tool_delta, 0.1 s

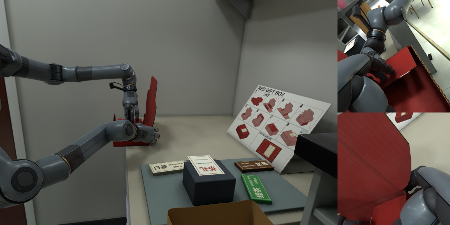R -94 345 918, -22 26 94, 94 30 14, 96, tips 16 -8 122, 29 106 123, 6 107 125, -18 107 121. L -180 329 998, 2 100 -8, -29 8 95, 96, tips 17 13 122, 29 -106 123, 6 -107 125, -18 -107 121. Base. Camera 1275, 1 27 96, 100 -5 0

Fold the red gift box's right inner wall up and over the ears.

R499501500500500500500t499500500i500500500m500501500r500501500 L500500501499500500500t500501500i500500500m500499500r500500500 B500500500
